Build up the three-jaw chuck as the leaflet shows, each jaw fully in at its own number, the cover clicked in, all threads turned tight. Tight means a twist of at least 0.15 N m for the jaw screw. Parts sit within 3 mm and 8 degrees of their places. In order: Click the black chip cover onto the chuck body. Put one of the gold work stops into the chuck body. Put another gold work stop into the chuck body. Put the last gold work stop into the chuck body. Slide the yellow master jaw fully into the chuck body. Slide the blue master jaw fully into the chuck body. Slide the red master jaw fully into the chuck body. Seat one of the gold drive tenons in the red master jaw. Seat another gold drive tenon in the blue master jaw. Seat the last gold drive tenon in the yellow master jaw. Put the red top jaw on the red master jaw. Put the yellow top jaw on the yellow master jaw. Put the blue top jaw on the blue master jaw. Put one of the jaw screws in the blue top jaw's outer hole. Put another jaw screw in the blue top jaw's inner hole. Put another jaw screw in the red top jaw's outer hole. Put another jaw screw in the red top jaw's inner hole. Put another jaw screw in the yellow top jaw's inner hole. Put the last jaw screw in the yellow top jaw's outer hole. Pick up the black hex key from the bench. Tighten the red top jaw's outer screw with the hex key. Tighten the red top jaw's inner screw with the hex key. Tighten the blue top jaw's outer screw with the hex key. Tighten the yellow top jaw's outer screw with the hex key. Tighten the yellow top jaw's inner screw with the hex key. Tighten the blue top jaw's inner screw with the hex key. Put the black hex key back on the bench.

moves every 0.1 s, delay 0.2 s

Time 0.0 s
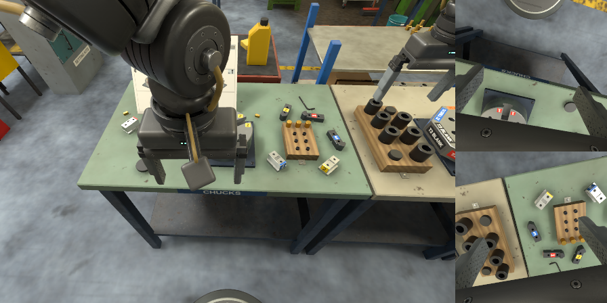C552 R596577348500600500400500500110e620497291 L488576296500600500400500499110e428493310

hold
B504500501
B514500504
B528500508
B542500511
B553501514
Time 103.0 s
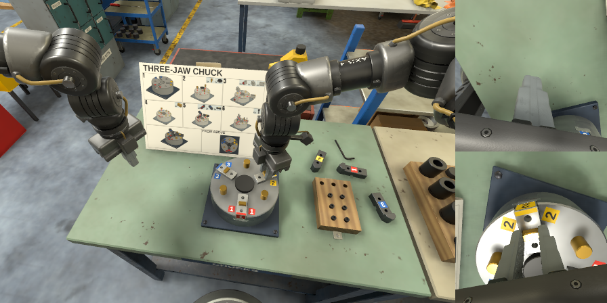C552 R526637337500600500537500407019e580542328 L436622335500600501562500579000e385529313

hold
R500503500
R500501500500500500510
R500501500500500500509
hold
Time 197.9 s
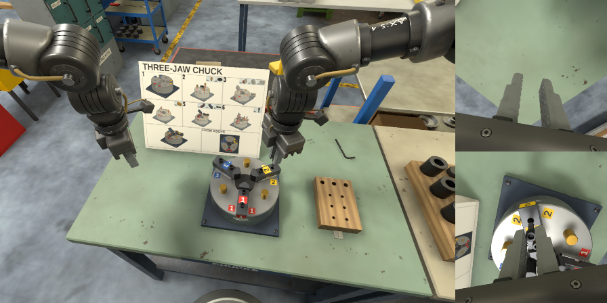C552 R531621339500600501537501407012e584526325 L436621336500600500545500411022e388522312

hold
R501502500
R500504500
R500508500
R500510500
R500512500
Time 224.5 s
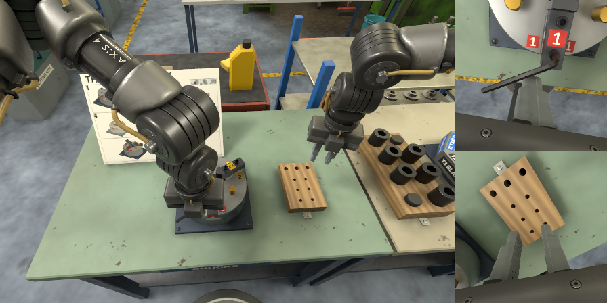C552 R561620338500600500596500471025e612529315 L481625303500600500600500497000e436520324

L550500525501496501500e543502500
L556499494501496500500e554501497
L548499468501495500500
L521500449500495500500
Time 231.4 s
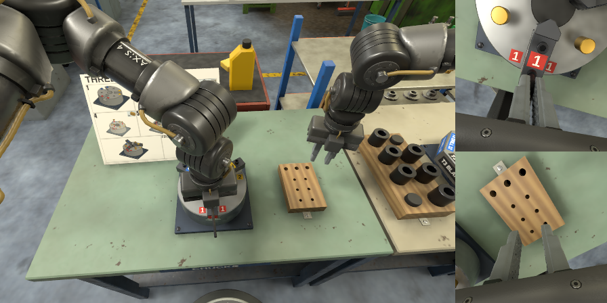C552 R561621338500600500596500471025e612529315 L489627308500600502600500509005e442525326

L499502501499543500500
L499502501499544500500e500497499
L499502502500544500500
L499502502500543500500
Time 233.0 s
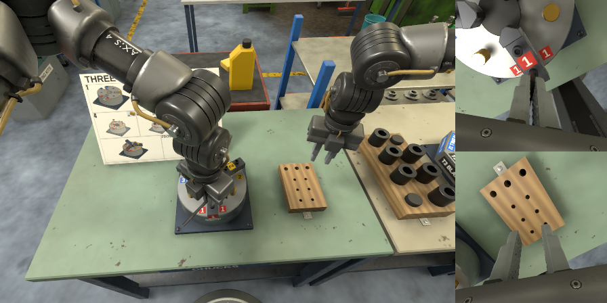C552 R561620338500600500596500471025e612529315 L488623310500600500579500439005e438520324

L499496517500485500500
L499497513500489500500
L500498507501494500500
hold
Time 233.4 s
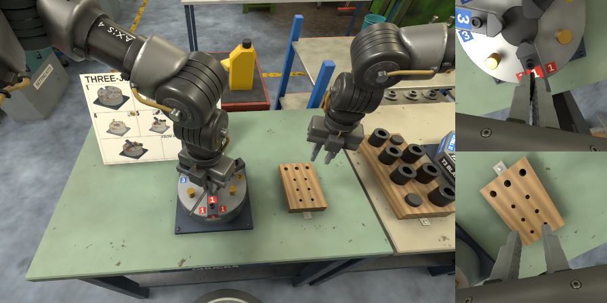C552 R561621338500600500596500471025e612529314 L488621317500600499589500455005e436520324

hold
hold
hold
L500502500494498503500
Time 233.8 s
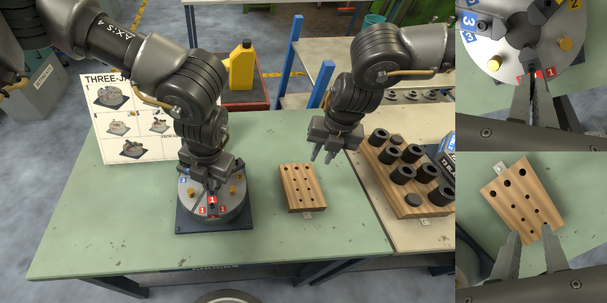C552 R561621338500600500596500471025e612529315 L488621317500600500590500457005e435520324

L500504500488497506500
L501506501483498508500
L501506502483499508500
L501506502488500505500
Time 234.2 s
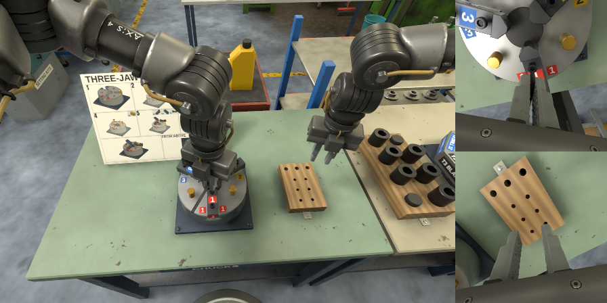C552 R561620338500600500596500471025e612529315 L488622318495599490591500459005e437521325

L500505500
L499504500
L499503499
L500502500
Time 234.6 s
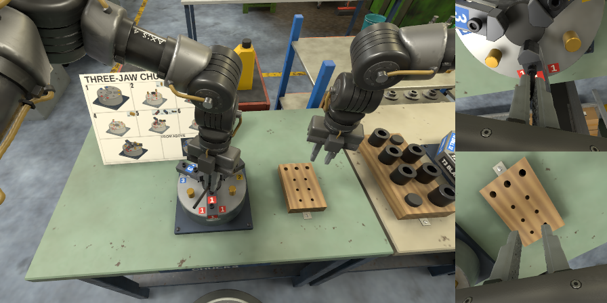C552 R561621338500600500596500471025e612529314 L488624318490597477591500459005e441525325

L501501501501500500500
L500501501506500498500
L500502499511500495500
L499502499515500493500
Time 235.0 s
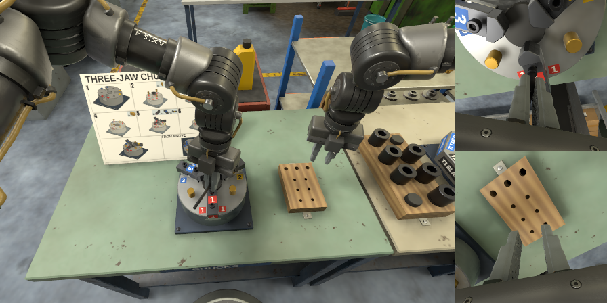C552 R561621338500600500596500471025e612529315 L488624318490597479591501459005e442525325

L499503498515500493500
L499504499511500494500
L500505499506500497500
L500505499502500499500
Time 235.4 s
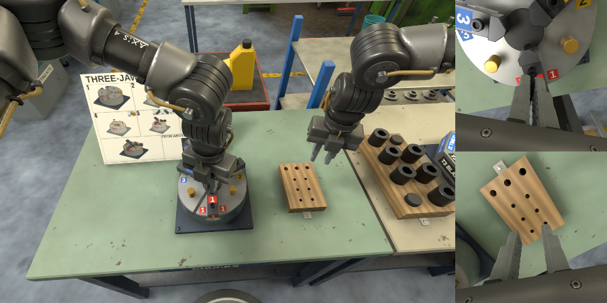C552 R561621338500600500596500471025e612529315 L488625318499600498591500459005e437524326

hold
hold
L500502500
L500499500
L500496500
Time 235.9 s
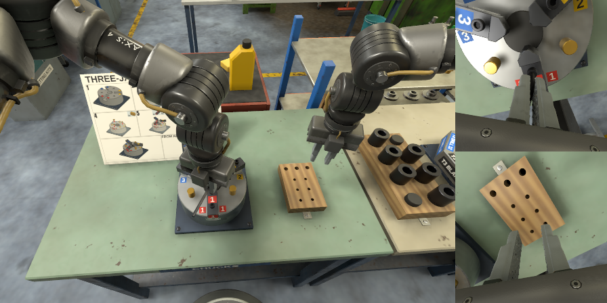C552 R561621338500600500596500471025e612529315 L488625318500600500591501459005e436523325

L500493500
L499492499
L499492499
hold
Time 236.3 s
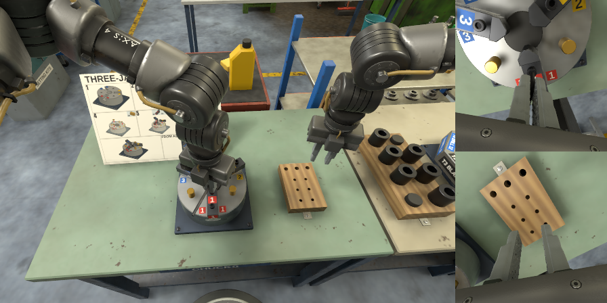C552 R561621338500600500596500471025e612529314 L488623317500600500591500459005e436522325

hold
hold
L501500501494490502500
L502501501488481504500e502505502
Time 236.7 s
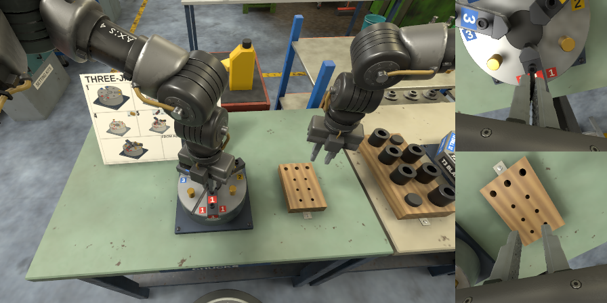C552 R561621338500600500596500471025e612529314 L488621317500600500591500459005e435521324

L502503502484483505500
L501505502483492505500
L500506501488498503500
L500505500
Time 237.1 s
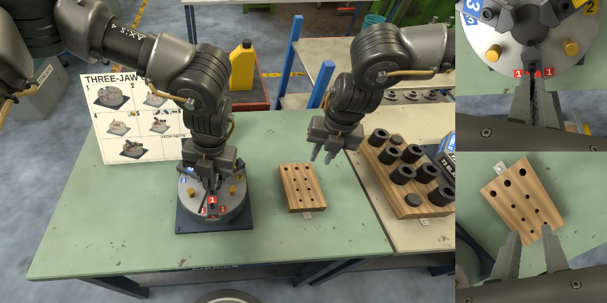C552 R561621338500600500596500471025e612529315 L488622318496599484597500476005e436523325

L500504499499500500500
L500503500
L500502501
L500501502501500500500
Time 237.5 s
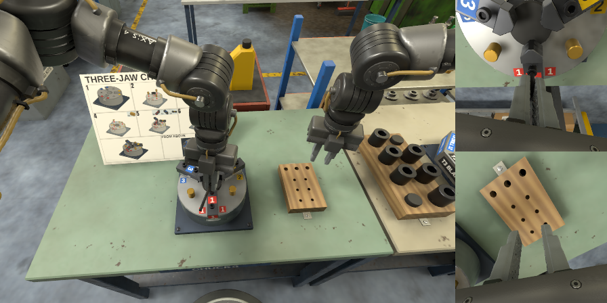C552 R561621338500600500596500471025e612529315 L488624318494597476597500477005e438527326

L500501501506500499500
L500501499512500497500
L500501499516500496500
L500501499516500496500
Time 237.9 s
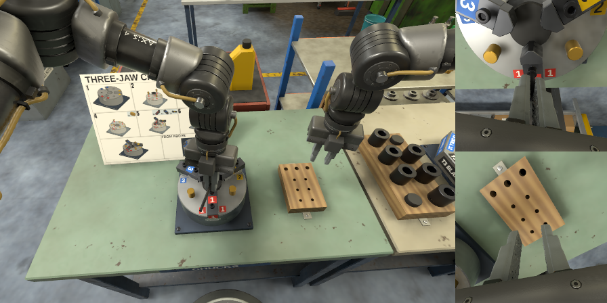C552 R561621338500600500596500471025e612529315 L488625318496598483597500477005e437526326

L500502499512500497500
L500503499507500498500
hold
L500502500
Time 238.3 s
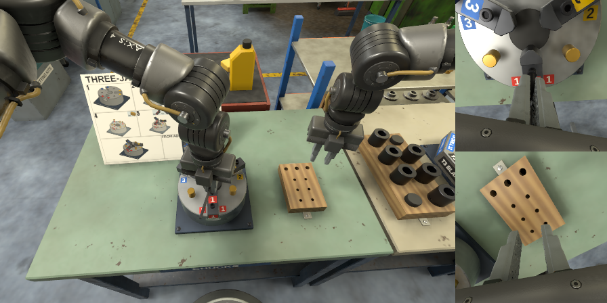C552 R561621338500600500596500471025e612529315 L488626318500600500597500477005e436525326

hold
hold
L500501500500500500511
hold
hold
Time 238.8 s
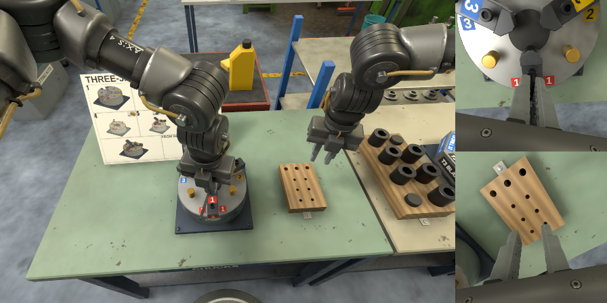C552 R561621338500600500596500471025e612529315 L488626317500600500597500477007e436525326

hold
L501498506
L504495518
L514494520
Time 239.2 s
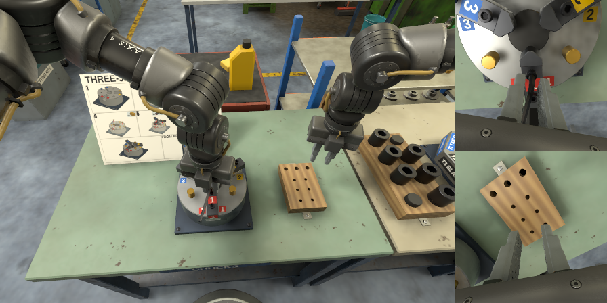C552 R561621338500600500596500471025e612529315 L488626318500600500597500477016e436525326

L529496508
L531499487500500500484
L516500467e521497497
L495500459
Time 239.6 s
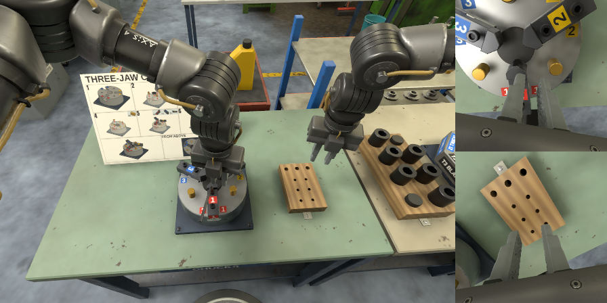C552 R561621338500600500596500471025e612529314 L497624321500600500597500477015e444525325

L478499463
L476499475
L484500488500500500500
hold
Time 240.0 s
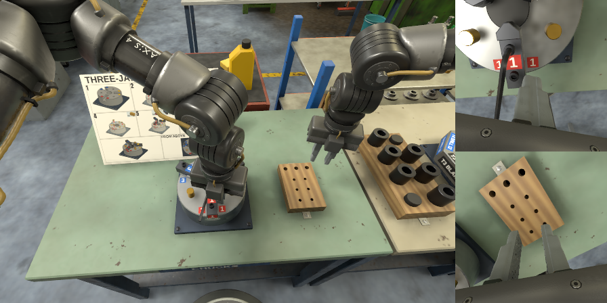C552 R561621338500600500596500471025e612530315 L493624309500600500597500477000e444524325

hold
hold
hold
hold
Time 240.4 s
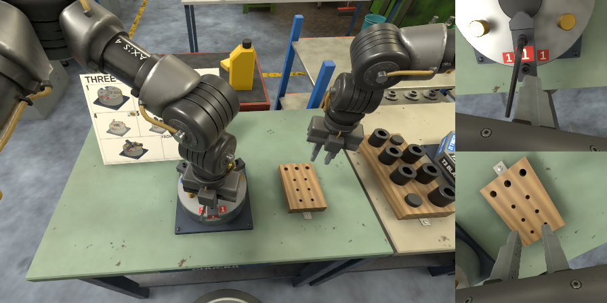C552 R560621338500600500596500471025e611529315 L491624307500600500597500477000e441523325

hold
L499500500
hold
hold
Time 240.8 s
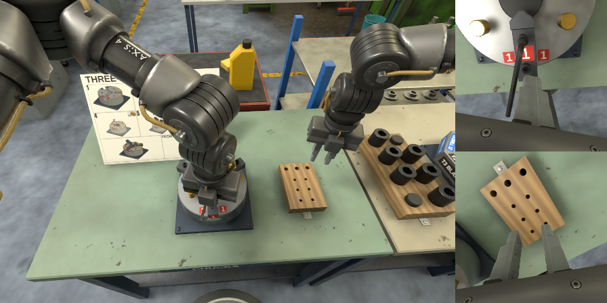C552 R561621338500600500596500471025e612529315 L491624307500600500597500477000e442523325

hold
hold
L489500500
L478500502
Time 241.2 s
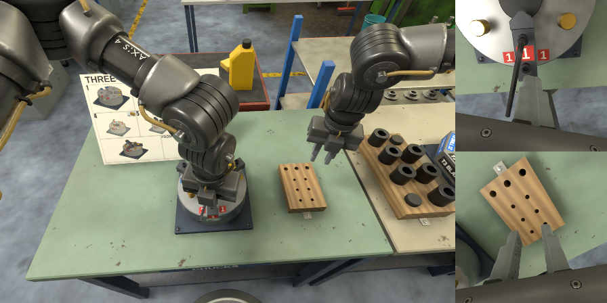C552 R561621338500600500596500471025e612529315 L491624307500600500597500477000e442523325

L467500512
L465500525
L475501542500499500500
L494501553500497500500e486501499
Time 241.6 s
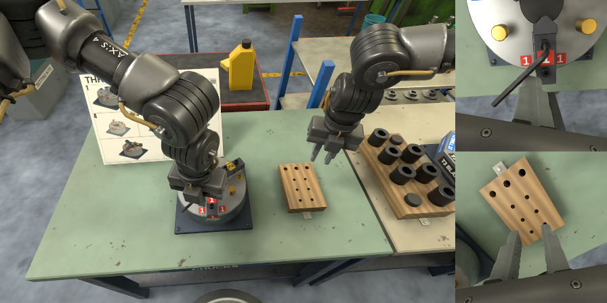C552 R561621338500600500596500471025e612529315 L480624311500600500597500477000e430524325

L522500549500496500500
L545499534500495500500
L556500504500496501500
L552500477501496501500
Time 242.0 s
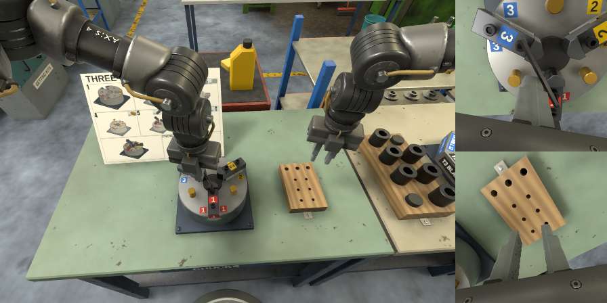C552 R561620338500600500596500471025e612529314 L485624328500600499598500482000e432524325

L530500453501496500500
L502500443501495499500
L470500453500495499500e483497501
L451500471500496499500e465495501
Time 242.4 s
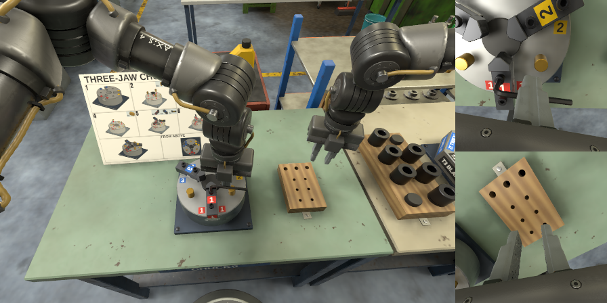C552 R560621338500600500596500471025e611529314 L498624318499600500599501487000e444526325

L445500503499496500500
L453501528499496500500
L476501549499495500500
L502501554500495500500
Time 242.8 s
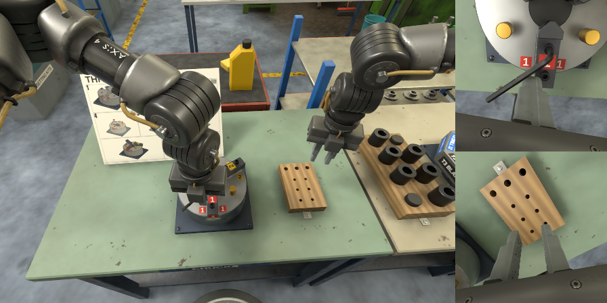C552 R561621338500600500596500471025e612529315 L480625313500600500600500493000e429525326

L532500544500495501500
L551500523500496501500e549502502
L556500492501496500500
L546499466501496500500
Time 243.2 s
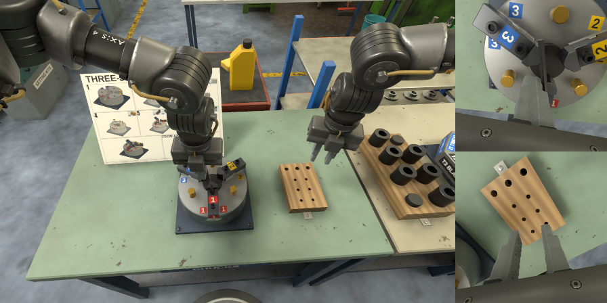C552 R561620338500600500596500471025e613529314 L485625328500600499600500499000e429527326

L518500447501496500500
L490500445500496500500
L461500460500496499500
L447500484500495499500
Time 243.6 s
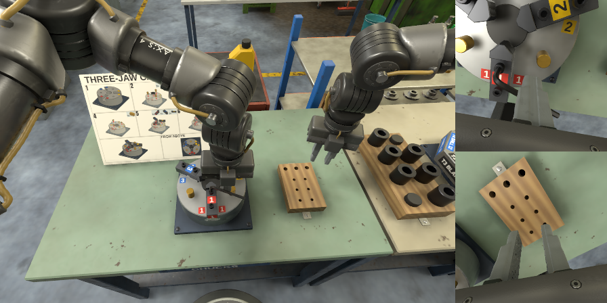C552 R560621338500600500596500471025e611529315 L497625315499600500600501504000e444527326

L447500514499495500500e445497500
L459501537499495500500e453498497
L487500553500496500500
L515500552500496501500
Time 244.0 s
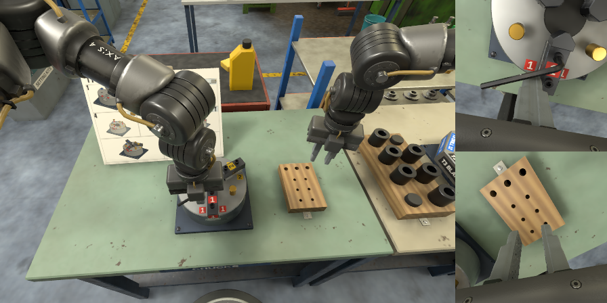C552 R561621338500600500596500471025e612529315 L479625314500600500599500511000e427527326

L542500536500496501500
L555500512500496501500
L552500480501496500500
L536500457501496500500
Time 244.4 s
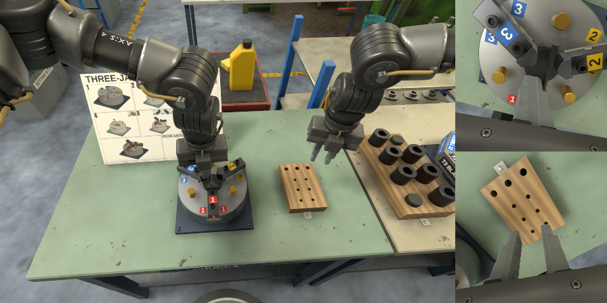C552 R561621338500600500596500471025e612529314 L490625328499600499599501516000e435529326

L506500445501496499500e513499499
L478500448500495499500e492497500
L454500470500495499500
L444500495499496500500
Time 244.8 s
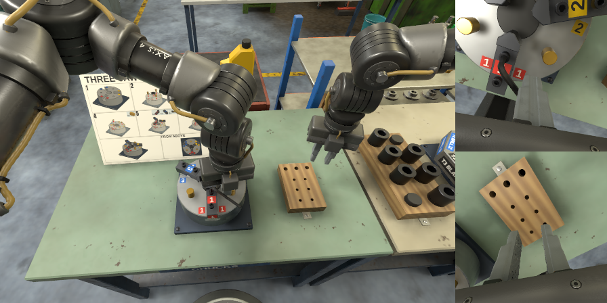C552 R560621338500600500596500471025e611529315 L495625311500600501598500522000e443529326

L450500526499496500500
L468501546499496500500
L499501553500495501500
L527500548500495501500
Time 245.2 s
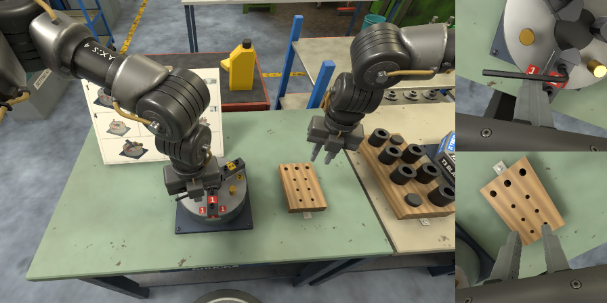C552 R561621338500600500596500471025e612529315 L478626317501600500596499528000e425529326

L550499525500496501500e548500502
L557500499500496500500
L546500469501496500500
L527500452501496499500
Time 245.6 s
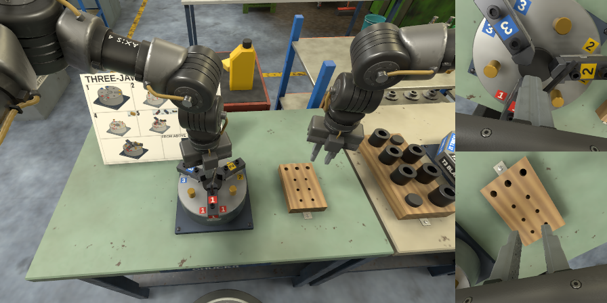C552 R561621338500600500596500471025e612529314 L492626328499600499594501533000e437530326

L504500450
L489500461
L487500479
hold
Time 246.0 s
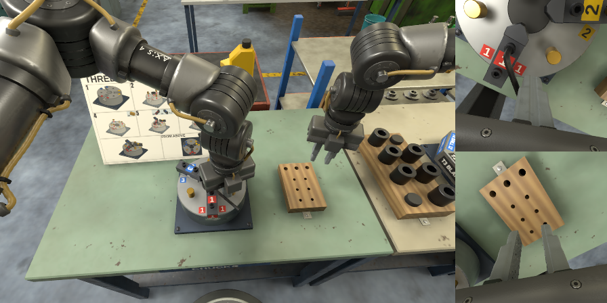C552 R561620338500600500596500471025e612529315 L497626311500600500593500537000e444531327

hold
hold
hold
hold
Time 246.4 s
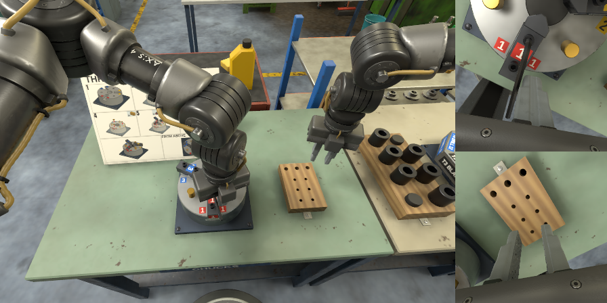C552 R561621338500600500596500471025e612529314 L495626309500600500593500537000e443531327

hold
hold
hold
hold
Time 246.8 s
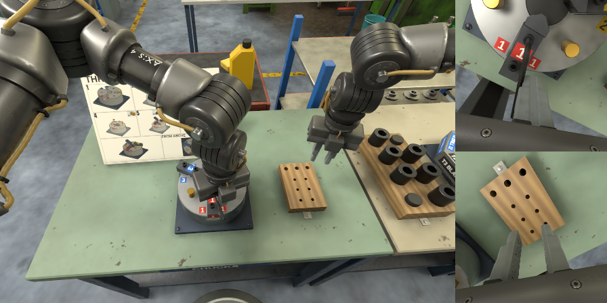C552 R561620338500600500596500471025e612529315 L496626309500600500593500537000e443531327

L507497502
L512493504500500500518
L510486504
L502482503
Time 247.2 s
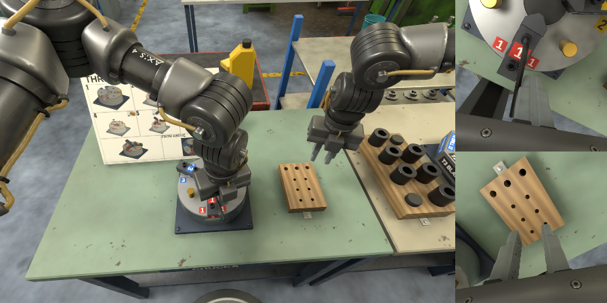C552 R561620338500600500596500471025e612529315 L498625310500600500593500537000e445531326

L488486508502500501500
L476493515504500502500
L472501517505500502500e483492499
L477504516504500502500e488489498
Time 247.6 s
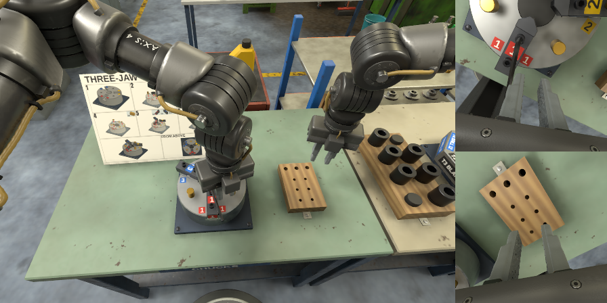C552 R561620338500600500596500471025e612529315 L494620313499600502593500537018e441526326

L487510509e496491498
L495514504e502500500
L500515500
L500513500
